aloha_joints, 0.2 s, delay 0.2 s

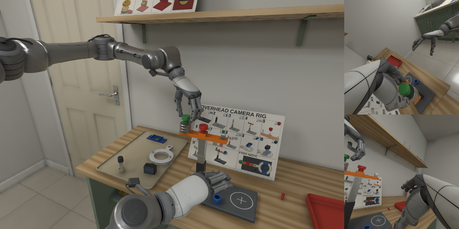R joints 32 17 -50 85 -27 -21 87, 708 78 224, 46 59 -66, 75 14 64, 104, tips 9 -10 133, 25 112 135, 6 113 135, -11 113 131. L joints 59 79 -60 110 86 -49 7, 657 338 335, -1 0 -100, -79 62 1, 42, tips 14 -22 134, 26 -80 135, 7 -79 135, -11 -45 67. Torso joints 858. Base. Camera 640 -343 624, -5 92 -38, 100 5 -1
[1.038, 1.379, -1.045, 1.915, 1.497, -0.850, 0.127, 0.40, 0.014, -0.022, 0.134, 0.026, -0.080, 0.135, 0.007, -0.079, 0.135, -0.011, -0.045, 0.067, 0.563, 0.302, -0.866, 1.479, -0.480, -0.372, 1.514, 1.00, 0.009, -0.010, 0.133, 0.025, 0.112, 0.135, 0.006, 0.113, 0.135, -0.011, 0.113, 0.131, 0.858, 0.000, 0.000, 0.000]

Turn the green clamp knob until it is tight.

[0.997, 1.317, -1.066, 2.080, 0.878, -1.194, 1.240, 0.38, 0.014, -0.024, 0.134, 0.026, -0.077, 0.136, 0.007, -0.078, 0.135, -0.011, -0.044, 0.071, 0.563, 0.301, -0.866, 1.477, -0.480, -0.371, 1.514, 1.00, 0.009, -0.010, 0.133, 0.025, 0.112, 0.135, 0.007, 0.113, 0.135, -0.011, 0.113, 0.131, 0.858, 0.000, 0.000, 0.000]
